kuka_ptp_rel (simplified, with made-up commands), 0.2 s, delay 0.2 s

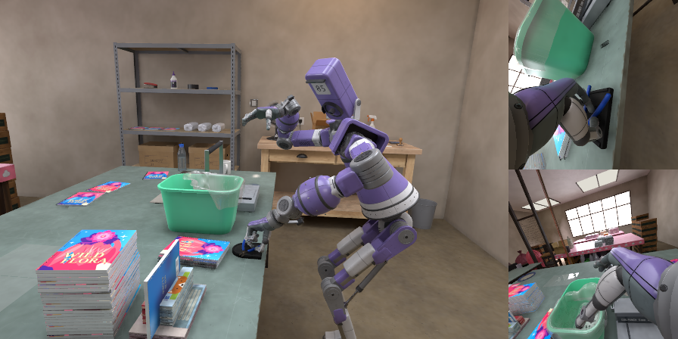R joints 106 35 -39 134 -131 88 -79, 482 -3 430, 31 73 -61, 95 -19 25, 96, tips 15 -12 123, 21 106 124, 4 106 125, -13 107 122. L joints 54 90 -58 113 44 -15 1, 451 387 12, 32 27 -91, -70 71 -4, 5, tips 18 -31 106, 19 -57 108, 6 -45 63, -11 -43 55. Torso joints 367. Camera 356 1422 548, 9 -97 -22, -100 -10 2

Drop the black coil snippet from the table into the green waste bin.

L: PTP_REL {A1 0.08, A2 0.21, A3 0.15, A4 0.24, A5 1.01, A6 -0.06, A7 -0.98}
L: GRIP(13.9)
L: SET_thumb({thumb_x 0.1, thumb_y -1.0, thumb_z 0.0})
L: SET_middle({middle_x 0.0, middle_y 0.3, middle_z 3.1})
L: SET_ring({ring_x 1.0, ring_y 1.7, ring_z 3.3})
